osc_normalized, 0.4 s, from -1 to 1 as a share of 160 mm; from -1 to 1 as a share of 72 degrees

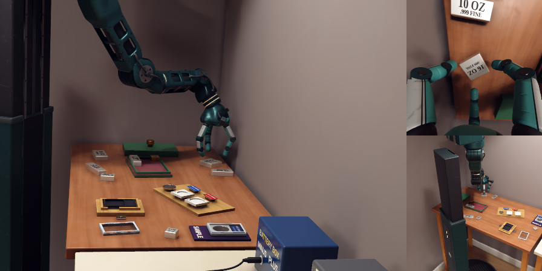R 378 396 912, 0 -1 -100, -100 0 0, 76, tips 0 -46 152, 40 23 152, -40 23 152. Base. Camera 814 -1527 1393, -23 95 -21, 96 25 7

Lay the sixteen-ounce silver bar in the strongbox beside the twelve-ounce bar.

[-0.002, 0.002, -0.011, 0.000, 0.000, 0.000, -0.03, 0.000, 0.000, 0.000, 0.000, 0.000, 0.000, 0.000, 0.000, 0.000, 0.000, 0.000, 0.000]
